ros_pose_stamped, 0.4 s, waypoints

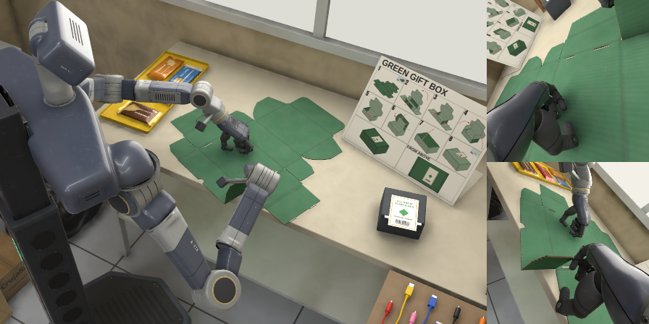R 451 -155 52, 6 10 -99, 52 85 12, 20, tips 17 23 107, 17 71 107, 6 43 74, -10 40 66, -22 39 59. L 546 46 -6, 1 -1 -100, -62 78 -1, 11, tips 16 -28 102, 18 -64 103, 6 -43 73, -10 -41 65, -21 -40 58. Base. Camera -227 -1014 1263, 43 56 -71, 81 -59 2
right_pose: {position: {x: 0.4509, y: -0.1551, z: 0.0520}, orientation: {x: 0.271, y: 0.961, z: 0.058, w: 0.016}}
right_gripper: {position: 0.0197}
right_thumb: {thumb_x: 0.0167, thumb_y: 0.0225, thumb_z: 0.1068}
right_index: {index_x: 0.0167, index_y: 0.0713, index_z: 0.1074}
right_middle: {middle_x: 0.0060, middle_y: 0.0432, middle_z: 0.0743}
right_ring: {ring_x: -0.0100, ring_y: 0.0399, ring_z: 0.0662}
right_little: {little_x: -0.0217, little_y: 0.0393, little_z: 0.0595}
left_pose: {position: {x: 0.5463, y: 0.0460, z: -0.0056}, orientation: {x: -0.329, y: 0.944, z: -0.005, w: 0.004}}
left_gripper: {position: 0.0106}
left_thumb: {thumb_x: 0.0159, thumb_y: -0.0283, thumb_z: 0.1021}
left_index: {index_x: 0.0182, index_y: -0.0645, index_z: 0.1032}
left_middle: {middle_x: 0.0061, middle_y: -0.0434, middle_z: 0.0727}
left_ring: {ring_x: -0.0095, ring_y: -0.0407, ring_z: 0.0646}
left_little: {little_x: -0.0213, little_y: -0.0395, little_z: 0.0580}
base: {forward: 0.0000, left: 0.0000, turn_left: 0.000}

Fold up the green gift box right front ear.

right_pose: {position: {x: 0.4511, y: -0.1338, z: 0.0561}, orientation: {x: 0.271, y: 0.961, z: 0.058, w: 0.015}}
right_thumb: {thumb_x: 0.0166, thumb_y: 0.0233, thumb_z: 0.1061}
right_index: {index_x: 0.0165, index_y: 0.0712, index_z: 0.1074}
right_middle: {middle_x: 0.0060, middle_y: 0.0434, middle_z: 0.0741}
right_ring: {ring_x: -0.0100, ring_y: 0.0400, ring_z: 0.0657}
right_little: {little_x: -0.0215, little_y: 0.0393, little_z: 0.0595}
left_pose: {position: {x: 0.5444, y: 0.0476, z: -0.0209}, orientation: {x: -0.330, y: 0.944, z: 0.000, w: -0.001}}
left_gripper: {position: 0.0188}
left_thumb: {thumb_x: 0.0171, thumb_y: -0.0235, thumb_z: 0.1061}
left_index: {index_x: 0.0174, index_y: -0.0701, index_z: 0.1071}
left_middle: {middle_x: 0.0061, middle_y: -0.0435, middle_z: 0.0725}
left_ring: {ring_x: -0.0095, ring_y: -0.0407, ring_z: 0.0647}
left_little: {little_x: -0.0211, little_y: -0.0395, little_z: 0.0580}
base: {forward: 0.0000, left: -0.0001, turn_left: 0.000}
